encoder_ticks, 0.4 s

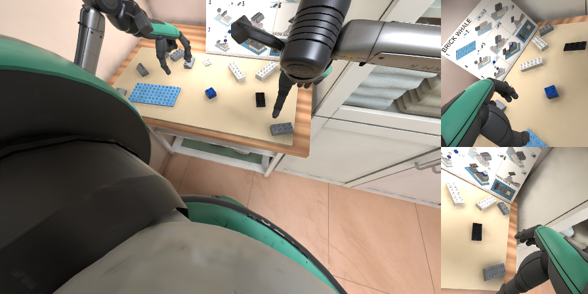R joints 102 13 -93 112 -124 93 -81, 423 83 159, 0 0 -100, 100 0 0, 96, tips 15 -12 123, 21 106 124, 4 106 125, -13 107 122, -28 104 102. L joints -6 45 39 123 62 -89 -7, 401 431 139, -1 0 -100, -99 16 1, 64, tips 15 -7 124, 24 -85 126, 6 -87 125, -10 -40 66, -22 -39 60. Torso joints 235. Base. Camera 112 39 465, 32 30 -90, 56 -82 -8
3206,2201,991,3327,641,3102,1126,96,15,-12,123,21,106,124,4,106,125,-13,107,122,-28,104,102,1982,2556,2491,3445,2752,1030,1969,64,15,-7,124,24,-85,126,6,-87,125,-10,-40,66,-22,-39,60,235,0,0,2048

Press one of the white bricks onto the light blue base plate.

3206,2202,991,3327,641,3101,1126,96,15,-12,123,21,106,124,4,106,125,-13,107,122,-28,104,102,2174,2625,2196,3302,2756,1147,1928,46,15,-21,123,23,-76,125,6,-79,124,-10,-40,64,-21,-39,58,235,0,0,2048
